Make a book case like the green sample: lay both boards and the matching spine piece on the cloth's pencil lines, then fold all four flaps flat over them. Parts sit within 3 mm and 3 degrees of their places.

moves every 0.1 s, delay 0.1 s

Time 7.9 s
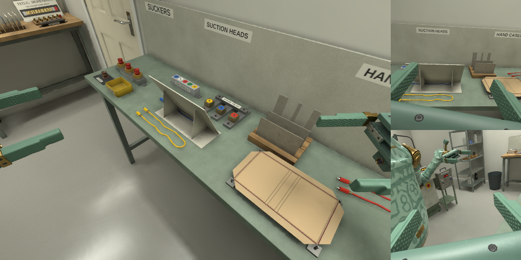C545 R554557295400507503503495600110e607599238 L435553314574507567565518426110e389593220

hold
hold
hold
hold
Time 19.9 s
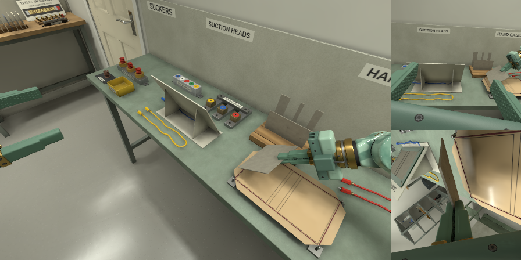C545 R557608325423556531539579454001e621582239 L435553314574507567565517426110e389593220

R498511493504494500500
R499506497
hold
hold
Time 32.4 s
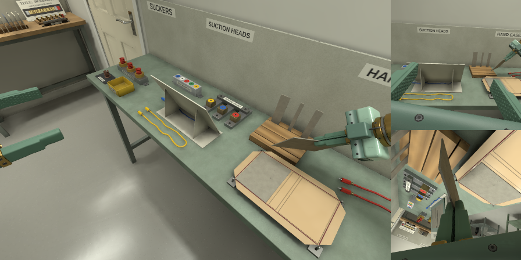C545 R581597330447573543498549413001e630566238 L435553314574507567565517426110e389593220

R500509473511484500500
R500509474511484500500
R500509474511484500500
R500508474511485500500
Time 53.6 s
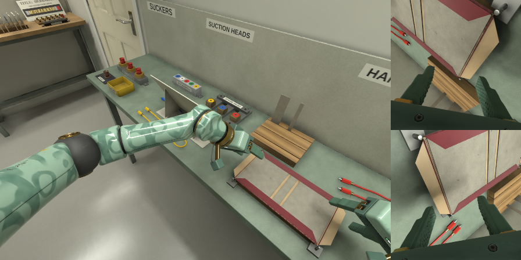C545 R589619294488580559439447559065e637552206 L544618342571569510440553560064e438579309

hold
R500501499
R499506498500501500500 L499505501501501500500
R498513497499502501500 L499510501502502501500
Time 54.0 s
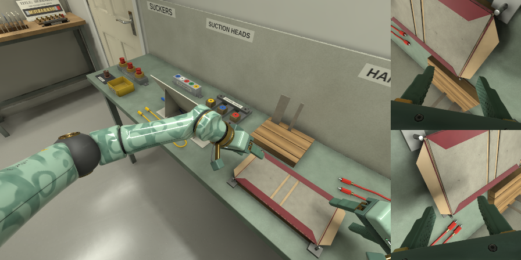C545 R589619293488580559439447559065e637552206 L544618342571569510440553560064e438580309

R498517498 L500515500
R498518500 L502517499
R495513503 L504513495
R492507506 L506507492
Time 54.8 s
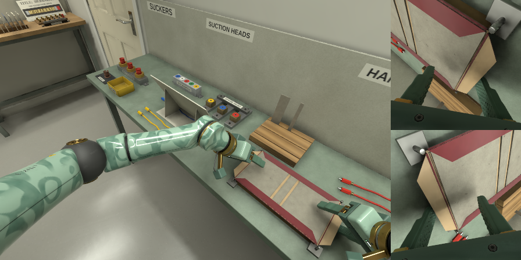C545 R586627295489580559441447561065e635562208 L547625339571570510440552561064e441582307

R499488501 L501488499
R498488502 L502488497
R496489504 L503489496
R494491505 L505491495
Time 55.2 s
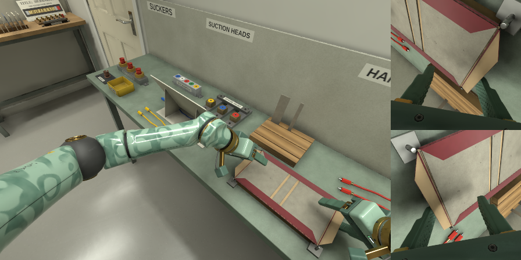C545 R586622296489580559441447561065e635560209 L548621339571570510440552561064e441580308

R493494507 L507493493
R492496508 L508496491
R492499508 L507499491
R493501507 L507502492e506506496
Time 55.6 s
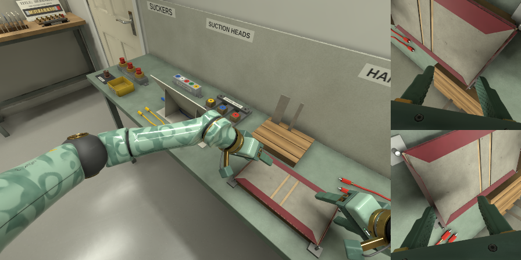C545 R583620299489580559441447561065e634565212 L551618336571570510440552561064e443580309

R494503506 L506503493
R494504504 L505503495
R497504502 L502504497
R498504501 L500505498
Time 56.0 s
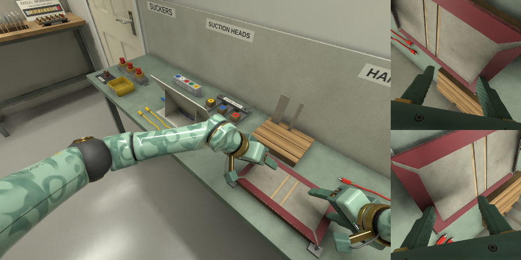C545 R580622301489580559441447561065e633569214 L553620333571570510440552562064e445582307

L500503499
hold
hold
R500494500 L499494499
R500486500 L497486499
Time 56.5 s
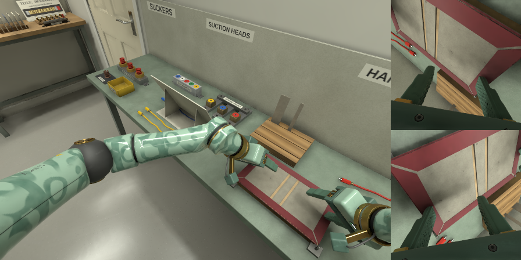C545 R580622301489580559441447561064e633569214 L553621333571570510440551562064e444582308

R500472500 L491473498
R499460500 L485465496
R499452500 L476461495
R499452500 L471464494
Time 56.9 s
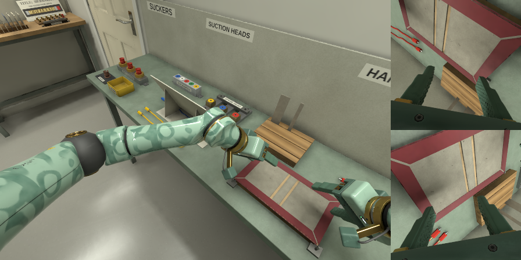C545 R580610301489580559441447561065e635563216 L548609332571570510440552561064e438576311

R500461500 L473472494
R500474499 L481481495
R500487499 L491490497
R500495500 L497496499
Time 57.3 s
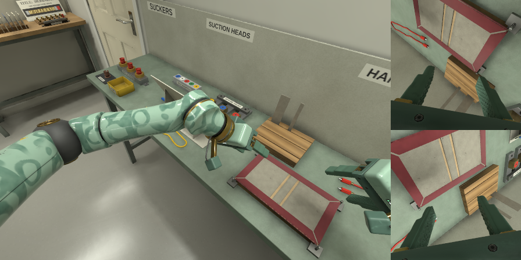C545 R580596301489580559440447561065e636558217 L539599330571570510440552561064e430572312

hold
hold
hold
hold
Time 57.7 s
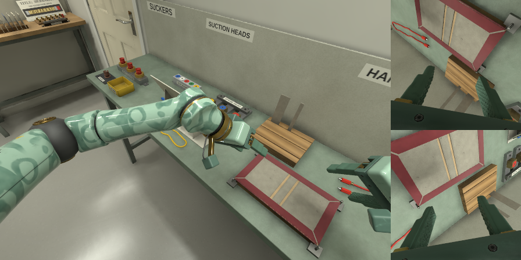C545 R580595301489580559440447561065e636558217 L539598330571570510440552561064e429571312

hold
hold
hold
hold
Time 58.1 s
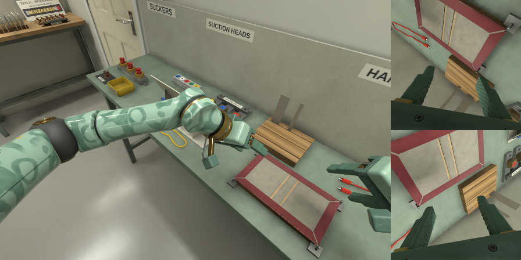C545 R580595301489580559440447561065e636558217 L539598330571570510440552561064e429572312

hold
hold
hold
hold
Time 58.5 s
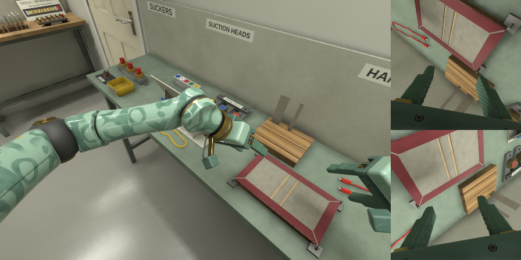C545 R580595301489580559440447561065e636558217 L539598330571570510440552561064e429572312

done
